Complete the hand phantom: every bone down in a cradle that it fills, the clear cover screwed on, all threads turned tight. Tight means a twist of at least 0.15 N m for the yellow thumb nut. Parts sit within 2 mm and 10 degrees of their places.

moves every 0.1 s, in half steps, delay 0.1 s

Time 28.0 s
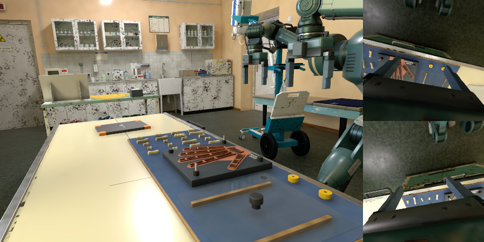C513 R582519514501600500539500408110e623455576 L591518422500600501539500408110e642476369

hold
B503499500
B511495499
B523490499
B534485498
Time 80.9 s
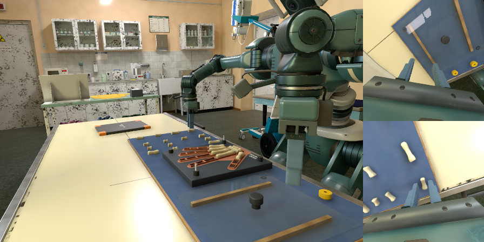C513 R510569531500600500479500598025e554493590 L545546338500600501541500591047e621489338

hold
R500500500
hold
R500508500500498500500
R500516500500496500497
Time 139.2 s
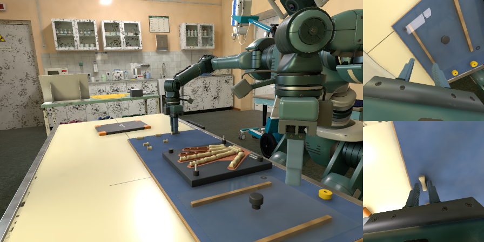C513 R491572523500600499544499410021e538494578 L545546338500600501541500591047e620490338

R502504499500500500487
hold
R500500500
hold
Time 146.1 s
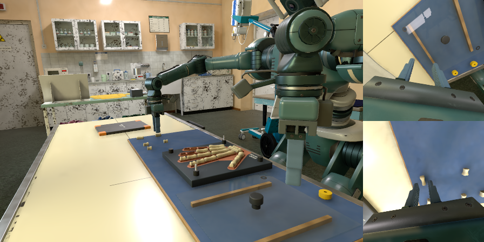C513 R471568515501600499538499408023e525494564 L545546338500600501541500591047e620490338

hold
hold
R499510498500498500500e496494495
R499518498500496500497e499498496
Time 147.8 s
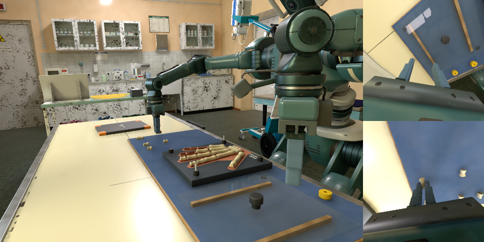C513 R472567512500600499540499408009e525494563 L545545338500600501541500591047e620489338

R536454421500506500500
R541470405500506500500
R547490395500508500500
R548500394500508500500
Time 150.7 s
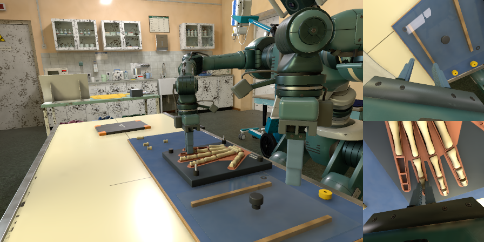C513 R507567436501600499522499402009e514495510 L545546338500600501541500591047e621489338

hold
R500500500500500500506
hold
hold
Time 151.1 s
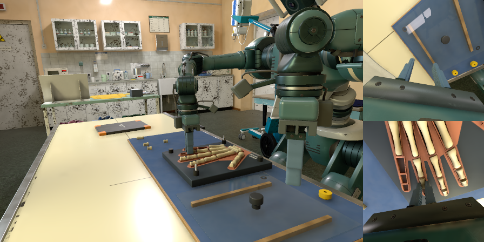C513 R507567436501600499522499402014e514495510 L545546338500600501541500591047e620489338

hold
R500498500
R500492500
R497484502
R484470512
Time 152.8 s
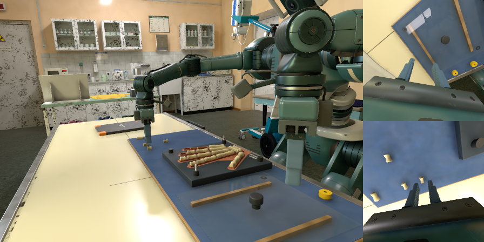C513 R467567468500600499525499403023e513497526 L545546338500600501541500591047e621489338

R498510501
hold
hold
hold
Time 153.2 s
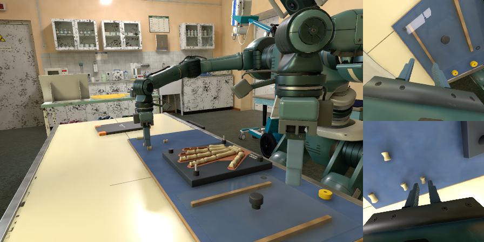C513 R467569468500600499525499403023e513498526 L545546338500600501541500591047e621489338

R500510500
R500518500500498500497
R500518500
R500512500500500500497
R500508500
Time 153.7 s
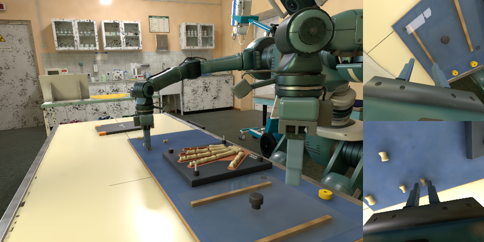C513 R467572468500600499526499403018e513499525 L545546338500600501541500591047e620489338

R500504500500500500490
R500502500
hold
hold
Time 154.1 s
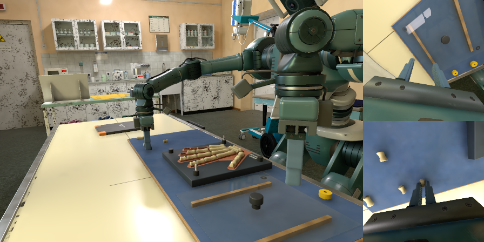C513 R467572468500600499525499403009e513500525 L545546338500600501541500591047e620489338

R500500500
R502494499e498488497
R503484498e498484501
R512464486
R524448475500502500500
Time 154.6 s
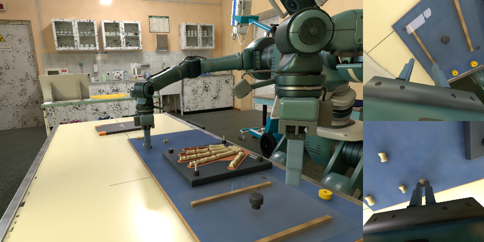C513 R468570467500600499525499403009e513498525 L545546338500600501541500591047e620489338

R544444455
R561452437500502500500
R571472425500502500500e499480468
R578490420500504500500e501488457
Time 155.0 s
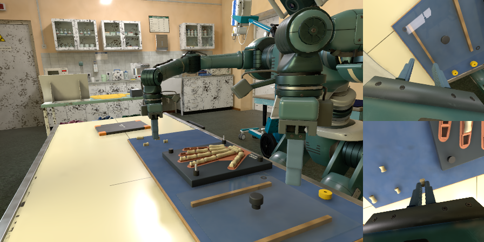C513 R480559454500600499524500403009e513491522 L545545338500600501541500591047e620489338

R578498420e502492449
R574502425500502497500
R559506439499502498500
R544514455
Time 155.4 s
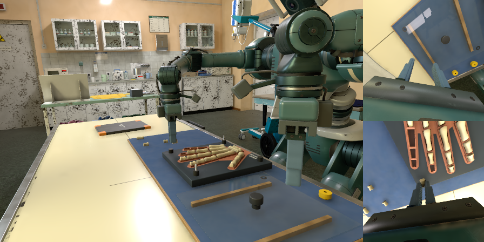C513 R496559438500600500522500402009e513491511 L545546338500600501541500591047e620489338

R527518473
R513520488
R503516498
R500510500500502500500
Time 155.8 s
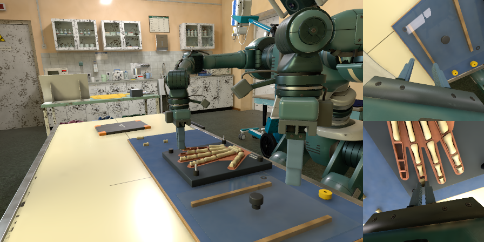C513 R500563435500600499522499402009e514493508 L545546338500600501541500591047e620489338

hold
hold
hold
R498506501
R500514500
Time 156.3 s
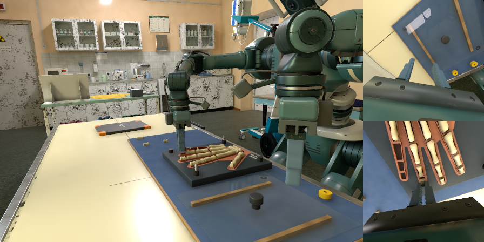C513 R500563435500600499521499402009e514494508 L545546338500600501541500591047e620489338

R500516500
R500512500
R500508500
R500508500
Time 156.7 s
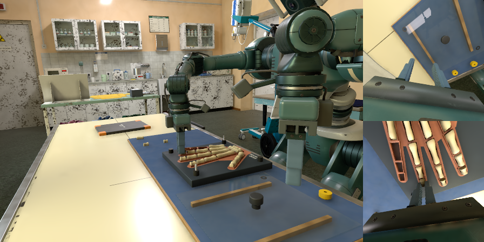C513 R500566435500600499521499402009e514495507 L545546338500600501541500591047e621489338

hold
hold
R500500500500500500506
hold
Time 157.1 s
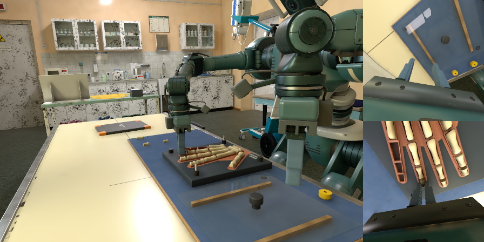C513 R500567435500600499521499402009e514496507 L545546338500600501541500591047e621489338

hold
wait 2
R498494501
R496484505
R491470514
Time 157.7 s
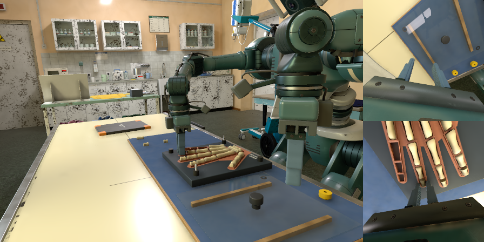C513 R500566435500600499521499402015e514495507 L545546338500600501541500591047e620489338

R481462529500500500509e496472528 Le500502500
R468468551
R455480571
R446492585
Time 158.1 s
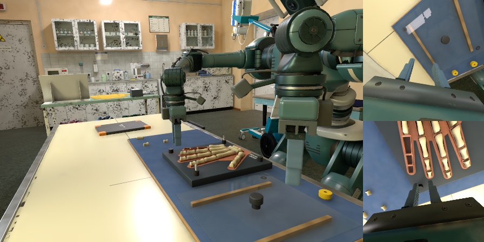C513 R495560441500600499521499402024e513491514 L545546338500600501541500591047e620489338

R442498593500502500500
R440500597e504498569
R440500597502502499500e507494560
R439500595e510498557
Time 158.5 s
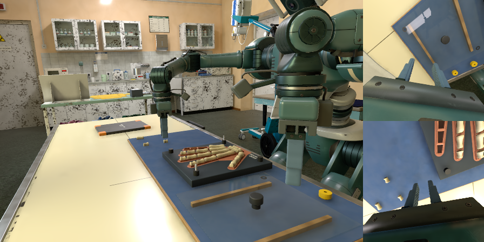C513 R483558461500600499520499402024e513491530 L545546338500600501541500591047e621489338

R439500595500502500500e509506553
R439500595e512502546
R440504597501502502500e509504538
R440508594e507508530
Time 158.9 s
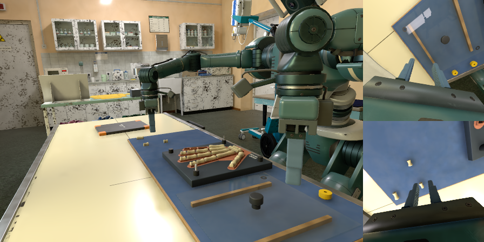C513 R469559482501600499519499402024e515491541 L545545338500600501541500591047e620489338

R442514590500502500500e506508521
R451526579
R461532561
R474534539
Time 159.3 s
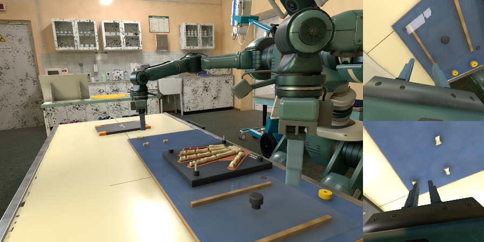C513 R457562501501600499518499402024e517493546 L545546338500600501541500591047e621490338

R486530521501502502500
R495522506
R498510501
R500504500
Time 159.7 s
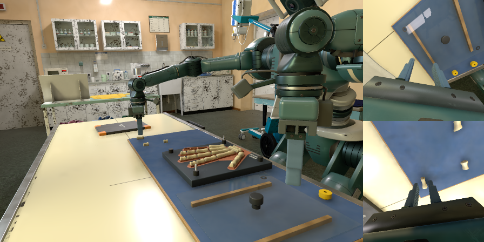C513 R453568507500600499517499401024e517497545 L545546338500600501541500591047e621490338

hold
hold
hold
R500508500
R502516499500500500497
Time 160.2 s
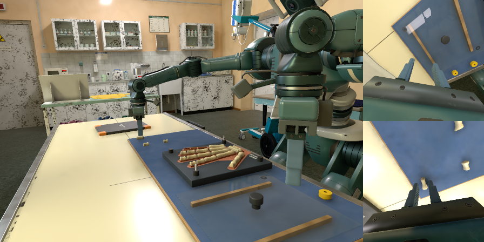C513 R453569507500600499517499401024e517497545 L545546338500600501541500591047e620490338

R502518499
R499512498500500500497
R500508500
R500504500500500500489
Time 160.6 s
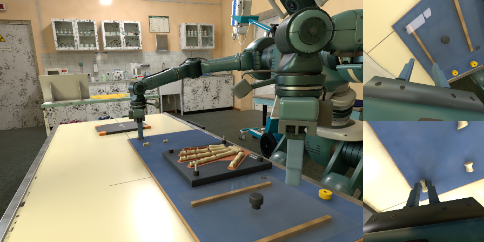C513 R453572507500600499517499401020e516499544 L545546338500600501541500591047e620490338

hold
hold
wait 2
R502494499
R505482496500496500500
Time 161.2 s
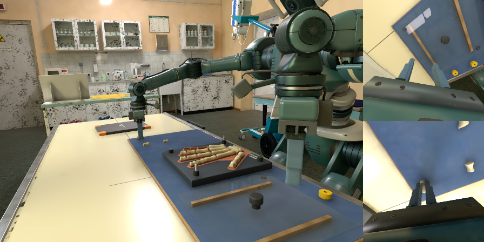C513 R453573507500600499517499401011e516499544 L545546338500600501541500591047e620490338

R513460488500482500500
R525444476500466500500
R543444461500444500500e506468521
R558456447500424500500e504472515
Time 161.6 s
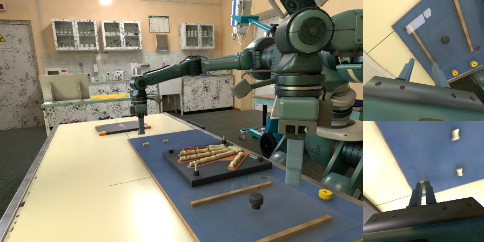C513 R457563503500600499535499406011e518493548 L545546338500600501541500591047e620490338

R566476438502410499500e503482508
R570492433500404500500e502490499
R575500429499402498500
R575500429500400497500
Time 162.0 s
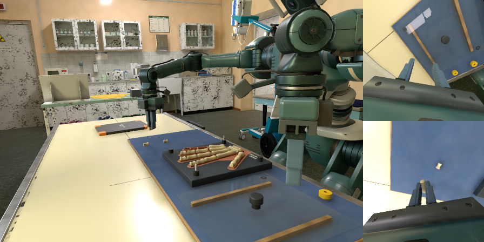C513 R470559491500600499582500443011e518491549 L545546338500600501541500591047e620489338

R573500431500400500500
R574500432500400500500e491496474 Le500502500
R574500432500400500500e489494466
R573500431500402500500e490494463
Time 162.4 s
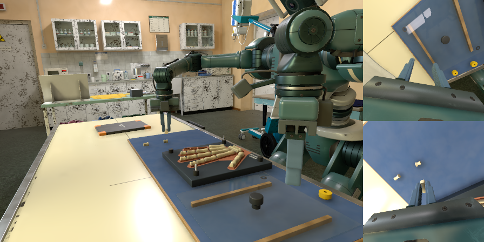C513 R487558476500600500599500516011e516491545 L545546338500600501541500591047e620490338

R573502431500402500500
R573500431500402500500
R573500433500402497500
R569500436500406497500e492498446
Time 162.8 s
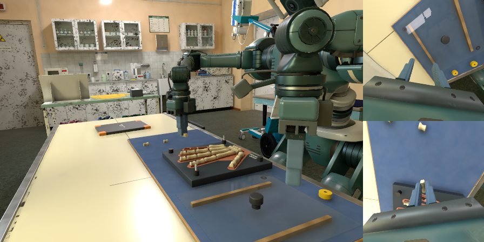C513 R503559461500600500561500579011e514491535 L545546338500600501541500591047e620490338

R558506447500422500500e495498446
R543512461500442500500
R526518475500464500500
R512520486498482501500
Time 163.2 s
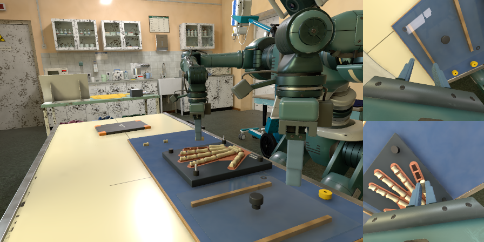C513 R516560450500600501506499600011e513491524 L545546338500600501541500591047e620490338

R504516495
R500510500499500498500
hold
hold
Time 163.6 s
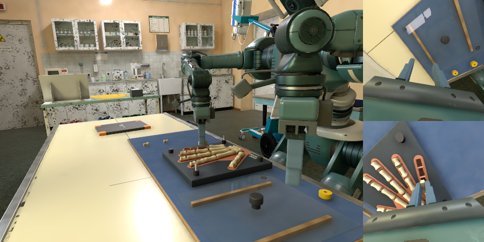C513 R518563448500600500498500600011e513493522 L545546338500600501541500591047e620490338

R500500500500500500500
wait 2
R500506500
R502514499
R502516499
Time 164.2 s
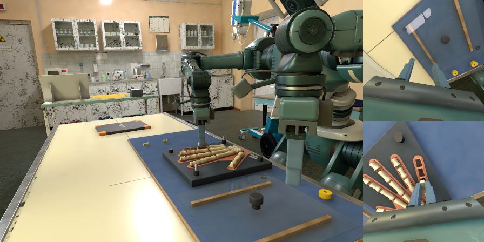C513 R518564448500600500498500600011e513493522 L545546338500600501541500591047e620490338

R500512500
R500508500
hold
hold
R500500500
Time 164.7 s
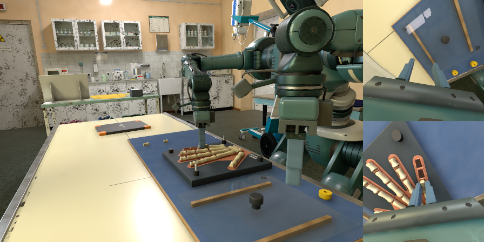C513 R518566448500600500498500600011e513495522 L545546338500600501541500591047e620490338

hold
hold
hold
R500500500500500500506
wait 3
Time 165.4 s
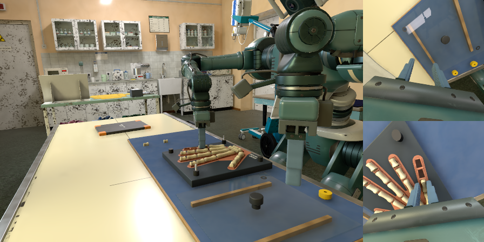C513 R518566448500600500498500600017e513495522 L545546338500600501541500591047e620490338

R500498500
R500494500
R494484505500498500500
R480468513500496500500
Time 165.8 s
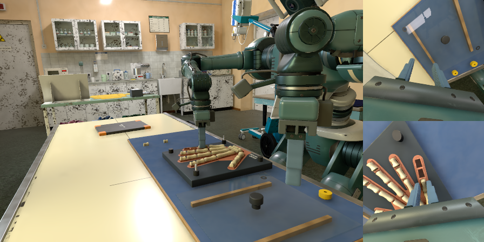C513 R518565448500600500498500600017e513495522 L545546338500600501541500591047e620490338

R461462524500492500506
R436472538500486500500
R417486549500482500500
R406496555500480500500
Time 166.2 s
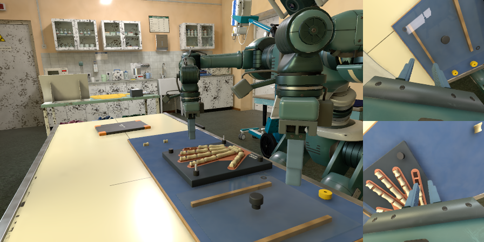C513 R507559455500600500489500599023e513492528 L545546338500600501541500591047e620490338

R401500558500480500500e505500534
R398500561500480500500e505496526
R398502561501480502500
R400508560501478502500
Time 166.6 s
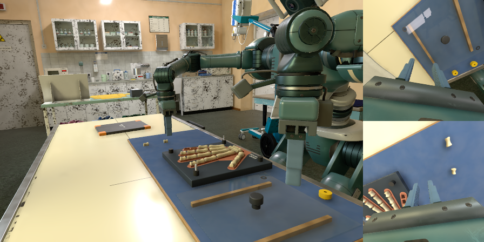C513 R482559469501600500473500596023e514492536 L545546338500600501541500591047e621490338

R407516556500480500500
R420526547500482500500
R439536535501486502500
R461536521500492503500
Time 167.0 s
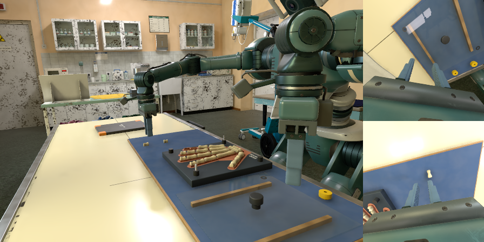C513 R466563478502600500461501592023e514495535 L545546338500600501541500591047e621490338

R480530510500496503500
R492520503
hold
R500502500500500500500
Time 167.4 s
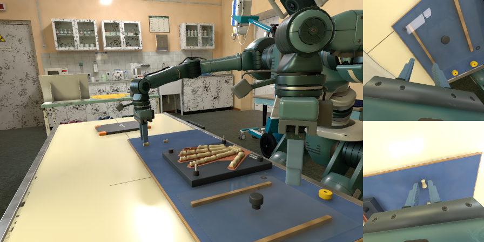C513 R462569481501600500459501591023e514498533 L545546338500600501541500591047e621490338

hold
hold
R500510497
R499518498500498500497
R499518498
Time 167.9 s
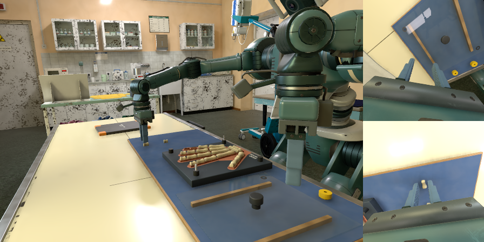C513 R462569480501600500459501591023e514499533 L545546338500600501541500591047e620490338

R499512498500500500497
R500508500
R500504500500500500491
hold
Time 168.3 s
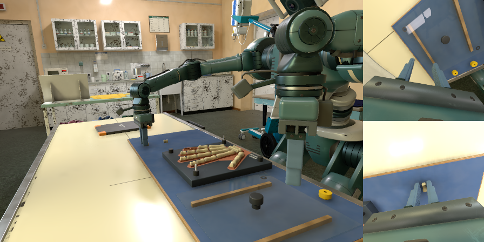C513 R462573480501600500458501591013e514501532 L545546338500600501541500591047e620490338

hold
hold
R500498500500500500497
R500494500e500486500
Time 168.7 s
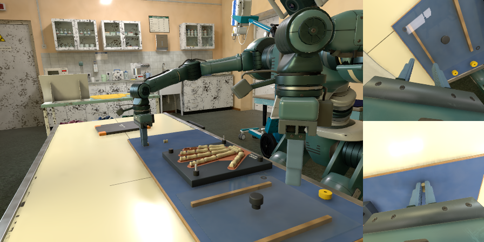C513 R462573480501600500458501591009e514501532 L545546338500600501541500591047e620490338

R504484499e498486504
R514466489500504500500e501484512
R528450481500508500500e500472513
R549444466500512500500
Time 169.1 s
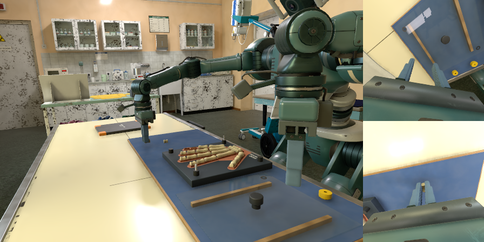C513 R464567479501600500460501592009e514498533 L545546338500600501541499591047e620491338

R570454453500516500500
R581472442500520500500
R589486436500522500500
R594498435500524497500e496492478 Le498500501
